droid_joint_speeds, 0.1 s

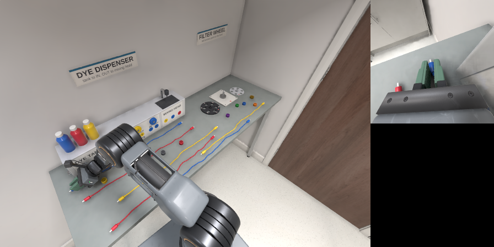R joints -16 65 80 89 52 41, 578 304 23, 11 85 -51, 99 -12 0, 12. Torso joints 515. Base. Camera 5 117 747, 57 -43 -70, -60 -80 0

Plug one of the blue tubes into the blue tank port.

[-0.08, -0.69, 0.59, -0.30, -0.41, 0.51, 1.00, 0.003, 0.000, 0.000, 0.00]
